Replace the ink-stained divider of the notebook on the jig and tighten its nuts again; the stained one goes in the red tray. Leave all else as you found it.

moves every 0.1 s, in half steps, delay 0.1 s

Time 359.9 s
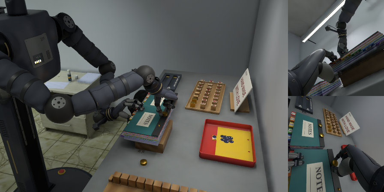C527 R520629484500600501591500542009t514530624i515564625m506545562r490543556l478542551e433594429 L495640500593519470482598506035t515477624i523427625m507428624r490457556l478458551e448619587

R501502498498604499500t504515495
R500502500498604499500e523490555
R500502500500600500500e536456551
R500502500500590500500e541440550 Li498525492
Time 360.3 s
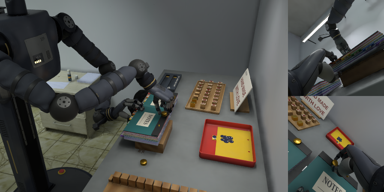C527 R520629484500600501597500478009t515531624i515565625m506545562r490543556l478542551e435594436 L495640500593519470482598506034t516477624i523427625m507428624r490457556l478458551e448619587

R500502500497578501500e534438552
R501500498497552501500
Re511482520 Lt506450473
R499500497500506500500
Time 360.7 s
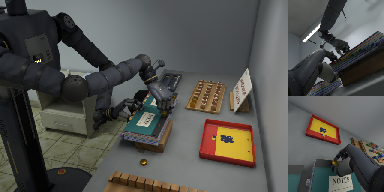C527 R520629484501600500571500430009t515531624i515565625m506545562r490543556l478542551e442584446 L495640500593519470482598506035t516477624i524427625m507428624r490457556l478458551e448619587

hold
hold
hold
hold
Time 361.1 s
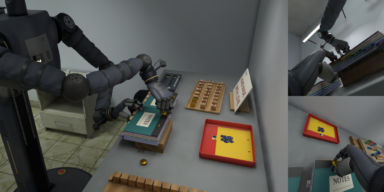C527 R520629484501600500569499428009t516531624i515565625m506545562r490543556l478542551e443583446 L495640500593519470482598506035t516477624i524427625m507428624r490457556l478458551e448619587

R500498500
Re503488497
R500494500
R500492500e504484495
hold
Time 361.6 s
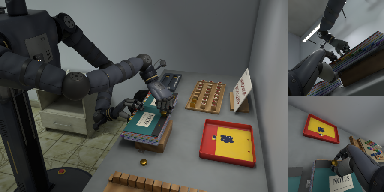C527 R520629484501600500569500428009t516531624i515565625m506545562r490543556l478542551e443580446 L495640500593519470482598506035t516477624i524427625m507428624r490457556l478458551e448619587

hold
hold
hold
Rt501514496i503484495
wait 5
Lt507450473
hold
hold
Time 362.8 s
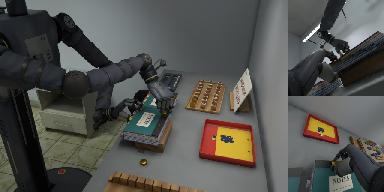C527 R520629484501600500569500428009t516530624i516565625m506545562r490543556l478542551e443580446 L495640500593519470482598506035t516477624i524427625m507428624r490457556l478458551e448619587

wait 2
R500500500
R500504500t500511497i501488496e503492499
R500504500t500504499i500496499e503486497
Rt500499500i500501500e503486497
Rt501498500i501502500
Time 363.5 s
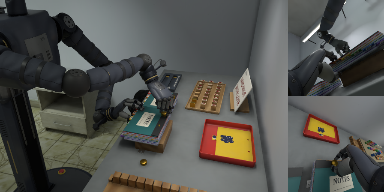C527 R520629484501600500569499428010t515530624i515565625m506545562r490543556l478542551e444579445 L495640500593519470482598506035t516477624i524427625m507428624r490457556l478458551e448619587

R499502497499490502500t501498500e500494487
R501502498499452502500
R501502498502414501500t500499500
R499502497502394501500t500499500m500500501
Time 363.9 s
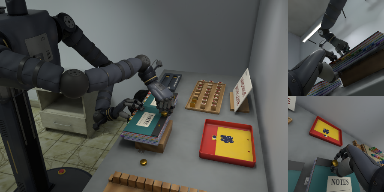C527 R520630484500600500589500455013t516528624i516567625m506545562r490543556l478542551e442578436 L495640500593519470482598506035t516477624i524427625m507428624r490457556l478458551e448619587

R499500497500390500500t499498500i499500500m500499505r500499502l500499501
R500500500501398498500
R500500500503408499500e485492455
R501500498502414501500m500499503r500500502l501498503
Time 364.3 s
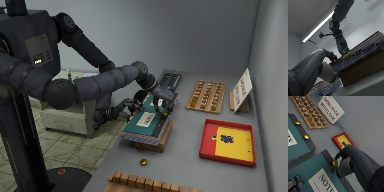C527 R520630484500600500596500528014t516526624i515568625m506544567r490542557l478541552e438577422 L495640500593519470482598506035t516477624i524427625m507428624r490457556l478458551e448619587

R503498497502420501500m500499503r500497504l501499505
R503498499502422501500m500499504r500499506
R502500501503422499500t500499500i500501500m500499503r500499505l500500503
R501500498501422498500m500500502l500500502
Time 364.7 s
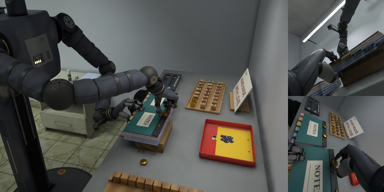C527 R520629484499600500565500576014t515526624i515568625m507543571r490540563l478540557e438578424 L495640500593519470482598506035t516477624i524427625m507428624r490457556l478458551e448619588

R500502500500436500500t500504500i500497500m500501504r500500503l501499503
R499500502500466500500
R500500500
R501500498500502500500t500498500i500496500
